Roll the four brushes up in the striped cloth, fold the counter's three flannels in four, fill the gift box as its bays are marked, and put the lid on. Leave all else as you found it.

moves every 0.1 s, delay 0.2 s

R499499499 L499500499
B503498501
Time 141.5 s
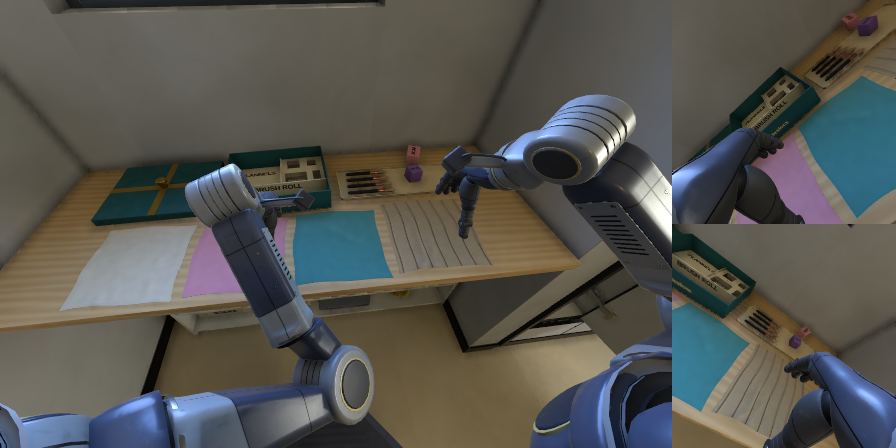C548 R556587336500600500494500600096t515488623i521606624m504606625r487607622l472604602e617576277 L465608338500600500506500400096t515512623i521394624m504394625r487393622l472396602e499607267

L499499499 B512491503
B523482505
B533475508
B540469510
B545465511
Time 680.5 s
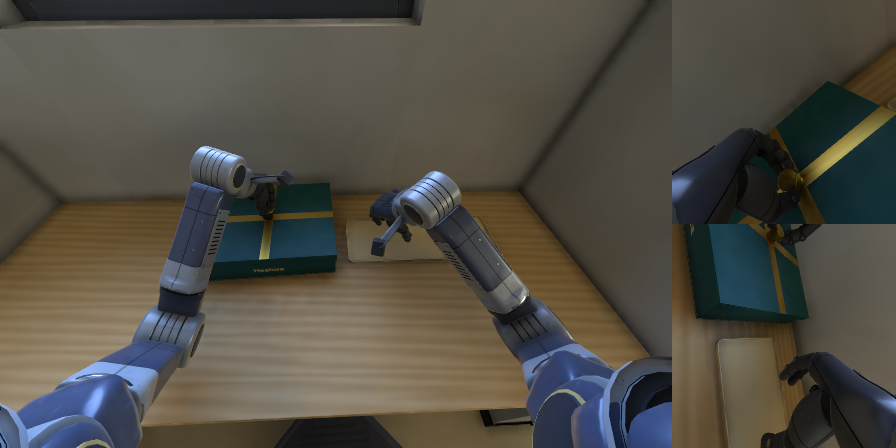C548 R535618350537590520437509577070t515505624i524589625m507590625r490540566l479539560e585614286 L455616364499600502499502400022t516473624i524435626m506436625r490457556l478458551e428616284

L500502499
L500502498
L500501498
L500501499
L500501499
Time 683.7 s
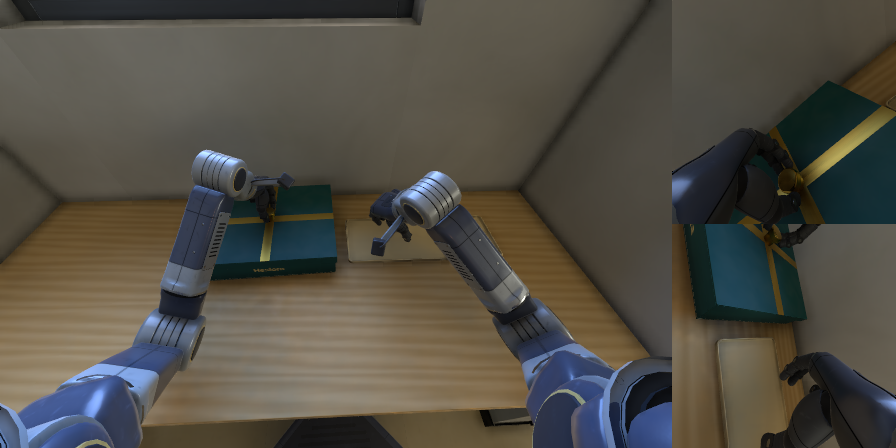C548 R535618350537590520437509577070t515505624i524589625m507590625r490540566l479539560e585613286 L455617364500600501499501400029t515477625i523433626m506433626r490457556l478458551e428617283

L477476490504500500500t500502500i500498500m500498500r500501503l500501504
L470479486505500499500t500509500i500491500m500491500r500501507l501501506
R500499498t500497500i500502500m500502500 L466484484505499499500t500501500i500499500m500498500r500501505
R503497496501501501500 L465490483504499500500t500509499i500491499m500490499r500501505l501501504
R507496495502503502500t500496500i500504500m500504500 L464494483504500500500t500502499i500498499m500498499l500500502
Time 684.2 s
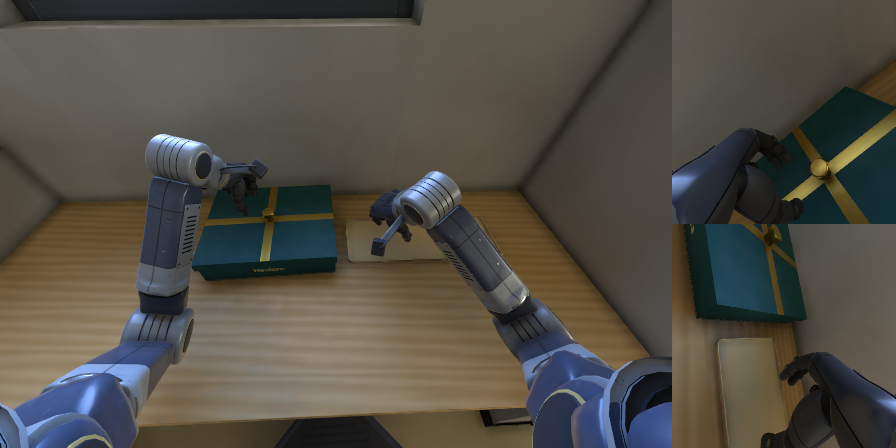C548 R535618350537590520437509577070t515504624i524589625m507590625r490540566l479539560e585614286 L442604359501600509500509400051t515487625i523420626m506421626r490459564l479461558e423615283

R511494493502504503500t500495500i500505500m500505500 L464497483504500500500t500510500i500490500m500490500l500500501
R513492490503505503500 L464498484504499500500t500503500i500497500m500497500
R515492488503506504500t500493500i500507500m499507500 L464499484504499500500t500511500i500489500m500489500
R517491488503506504500t500496500i500504500m499504500 L464499483504500500500t500504500i500497500m500496500e490507481
R516491489503506504500t500493499i500507500m500508500 L467499484504500500500t500511500i500489500m500489500
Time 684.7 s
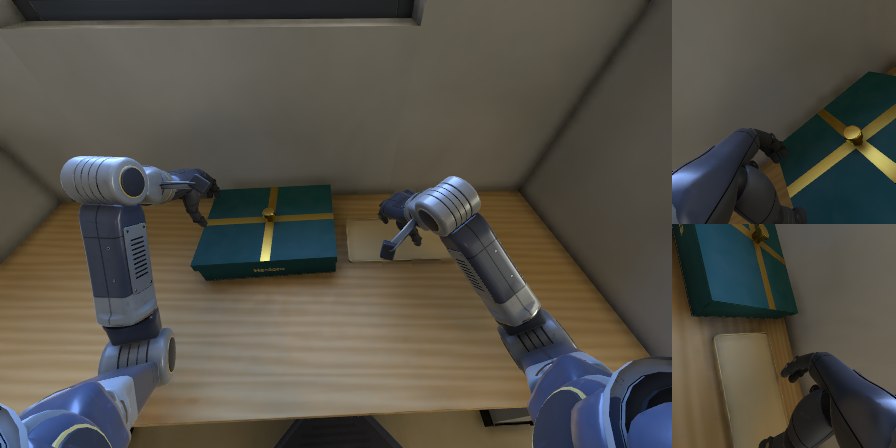C548 R541614346534592522444501583084t515497624i524596626m507597625r490540566l479539560e587617281 L422602350501599517501517401068t515495624i524412626m506412625r490460566l479461559e418620273

R514492490503505504500t500496500m500504500 L471499487504499500500t500504500i500496500m500496500
R511494491503504503500t500494499i500505499m500506500 L477500490503499500500t500510499i500490499m500489500
R508495494502503502500i500503499 L484500492t500509499m500490500
R505497497 L491499495i500494499
Li500496499
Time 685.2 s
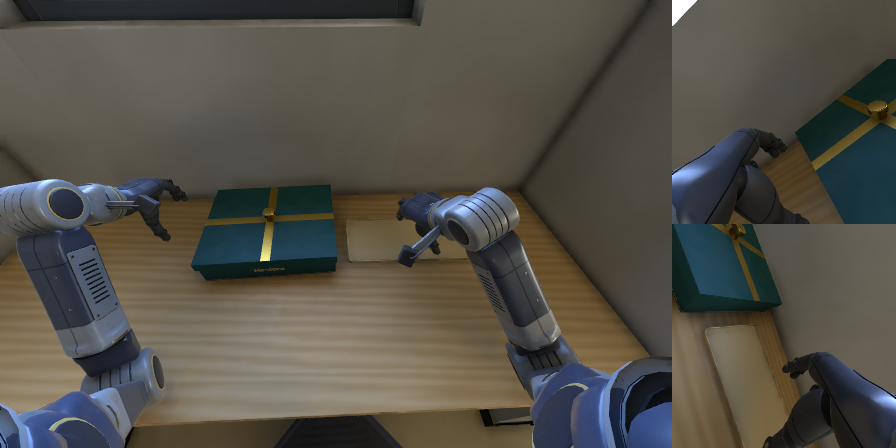C548 R548611341530592524451493587096t515489623i524605625m506605625r490540566l479539560e588620274 L408602344500597523502523403096t515509624i524398625m506398626r490460566l479461559e415622266

R500500499
L501500499
hold
L501500499501500500500
R500500499
L500499499
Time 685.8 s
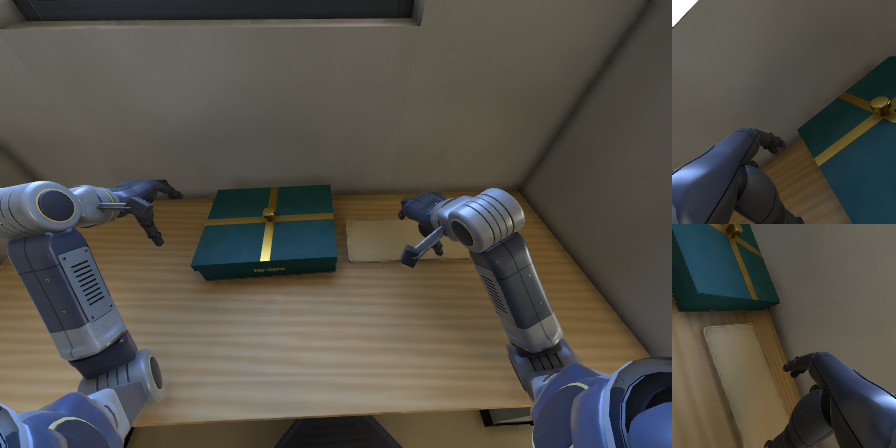C548 R548610341530593524451493587096t515488623i524606624m506606625r490540566l479539560e588620274 L407602344500597523502523403096t515512623i524394624m506394625r490460566l479461559e415622266

R499500499
hold
hold
hold
hold
hold
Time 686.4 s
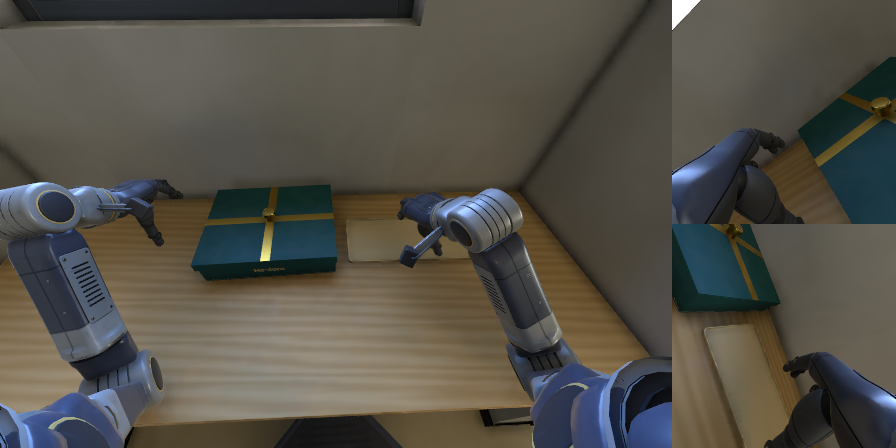C548 R547611341530593524451493587096t515488623i524606624m506606625r490540566l479539560e588620274 L407602344500597523502523403096t515512623i524394624m506394625r490460566l479461559e415622266

hold
hold
hold
hold
hold
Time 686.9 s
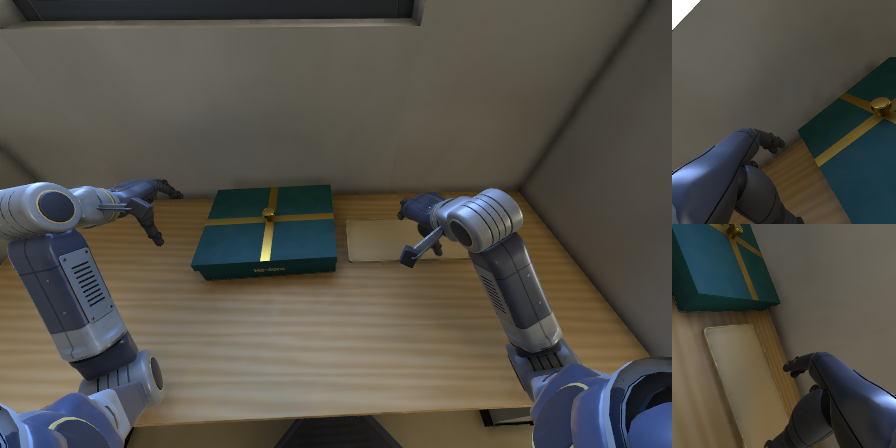C548 R547611341530593524451493587096t515488623i524606624m506606625r490540566l479539560e588620274 L407602344500597523502523403096t515512623i524394624m506394625r490460566l479461559e415622266

hold
hold
hold
hold
hold
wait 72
done
